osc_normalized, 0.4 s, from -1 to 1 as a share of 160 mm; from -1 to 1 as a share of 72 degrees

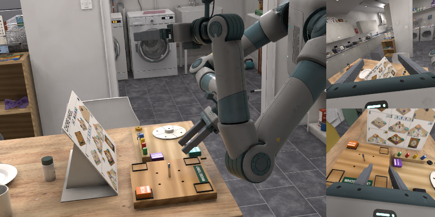R 513 23 100, 75 15 -65, 19 -98 -1, 60. L 573 206 539, 70 -70 -14, -71 -70 -11, 128. Base. Camera 484 1402 738, 7 -94 -33, -100 -5 -6

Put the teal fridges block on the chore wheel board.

[-0.205, -0.473, -0.111, 0.000, 0.000, 0.000, 0.06, -0.001, -0.003, 0.001, 0.000, 0.000, 0.000, -1.00, 0.000, 0.000, 0.000]
